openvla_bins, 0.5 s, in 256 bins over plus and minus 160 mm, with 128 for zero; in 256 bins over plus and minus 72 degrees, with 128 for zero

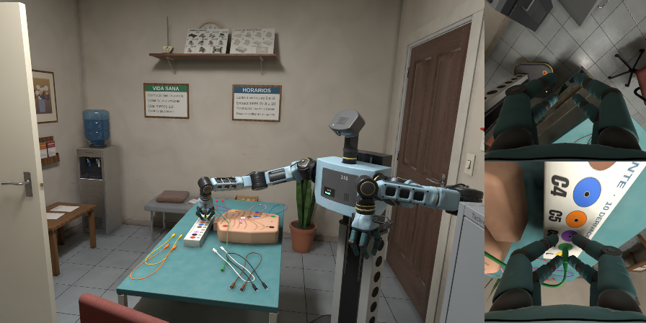R -204 299 1726, -7 81 59, -99 -1 -11, 18, tips 19 -17 131, 19 17 131, -19 11 130, -19 -10 130. L 409 300 1037, 3 99 11, -82 9 -57, 23, tips 19 19 131, 19 -20 131, -19 -20 131, -19 19 131. Base. Camera 693, 2 -98 -19

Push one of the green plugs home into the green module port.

128 124 127 128 128 128 54 128 126 128 128 130 128 128 150 135 128 106 135 127 128 128 128 128 128 52 128 128 128 128 128 128 128 128 128 128 128 128 128 128 128
